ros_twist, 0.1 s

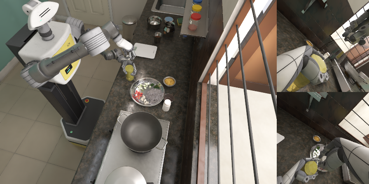R 453 203 248, -1 0 -100, 99 -12 -1, 15, tips 16 38 135, 26 62 136, 6 76 136, -12 44 121. L 464 163 114, 26 -96 -9, -97 -26 2, 39, tips 15 -28 132, 25 -98 138, 7 -69 136, -12 -81 131. Camera 731 -633 1094, -13 54 -83, 97 25 1

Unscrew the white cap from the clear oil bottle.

right_twist: {linear: {x: -0.008, y: 0.001, z: 0.000}, angular: {x: 0.00, y: 0.01, z: 0.62}}
right_gripper: {position: 0.000}
right_thumb: {thumb_x: 0.000, thumb_y: 0.000, thumb_z: 0.000}
right_index: {index_x: 0.000, index_y: 0.000, index_z: 0.000}
right_middle: {middle_x: 0.000, middle_y: 0.000, middle_z: 0.000}
right_ring: {ring_x: 0.000, ring_y: 0.012, ring_z: 0.012}
left_twist: {linear: {x: 0.000, y: 0.000, z: 0.000}, angular: {x: 0.00, y: 0.00, z: 0.00}}
left_gripper: {position: 0.024}
left_thumb: {thumb_x: 0.000, thumb_y: 0.000, thumb_z: 0.000}
left_index: {index_x: 0.000, index_y: 0.000, index_z: 0.000}
left_middle: {middle_x: 0.000, middle_y: 0.000, middle_z: 0.000}
left_ring: {ring_x: 0.000, ring_y: 0.021, ring_z: 0.000}
